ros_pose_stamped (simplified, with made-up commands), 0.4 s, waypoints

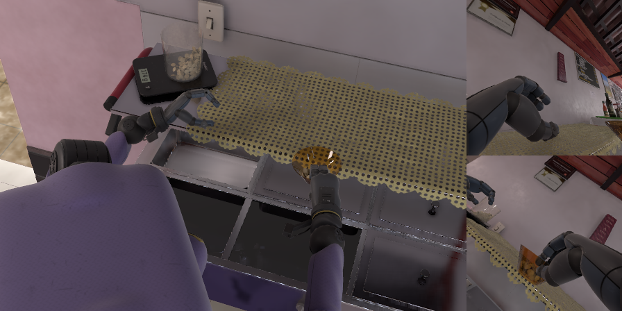R 529 234 1287, 29 71 -64, 25 59 77, 0, tips 17 36 104, 26 49 106, 7 49 106. L 355 493 1318, 89 -38 -26, -43 -48 -77, 34, tips 17 -13 106, 26 -62 106, 7 -62 106. Camera 44 -616 2379, 22 65 -73, 95 -30 2
right_pose: {position: {x: 0.5290, y: 0.2339, z: 1.2870}, orientation: {x: 0.176, y: 0.889, z: 0.414, w: 0.082}}
right_gripper: {position: 0.0000}
right_thumb: {thumb_x: 0.0168, thumb_y: 0.0358, thumb_z: 0.1042}
right_index: {index_x: 0.0263, index_y: 0.0486, index_z: 0.1061}
right_middle: {middle_x: 0.0072, middle_y: 0.0486, middle_z: 0.1061}
left_pose: {position: {x: 0.3545, y: 0.4932, z: 1.3185}, orientation: {x: -0.629, y: 0.485, z: -0.588, w: 0.155}}
left_gripper: {position: 0.0340}
left_thumb: {thumb_x: 0.0168, thumb_y: -0.0125, thumb_z: 0.1058}
left_index: {index_x: 0.0263, index_y: -0.0622, index_z: 0.1065}
left_middle: {middle_x: 0.0072, middle_y: -0.0622, middle_z: 0.1065}

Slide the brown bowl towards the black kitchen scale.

right_pose: {position: {x: 0.5288, y: 0.2338, z: 1.2871}, orientation: {x: 0.176, y: 0.889, z: 0.415, w: 0.082}}
right_gripper: {position: 0.0005}
right_thumb: {thumb_x: 0.0199, thumb_y: 0.0539, thumb_z: 0.0956}
right_index: {index_x: 0.0263, index_y: 0.0377, index_z: 0.1020}
right_middle: {middle_x: 0.0072, middle_y: 0.0342, middle_z: 0.0967}
left_pose: {position: {x: 0.3952, y: 0.4363, z: 1.3244}, orientation: {x: -0.569, y: 0.605, z: -0.531, w: 0.168}}
left_gripper: {position: 0.0314}
left_thumb: {thumb_x: 0.0168, thumb_y: -0.0158, thumb_z: 0.1058}
left_index: {index_x: 0.0263, index_y: -0.0637, index_z: 0.1065}
left_middle: {middle_x: 0.0072, middle_y: -0.0636, middle_z: 0.1066}
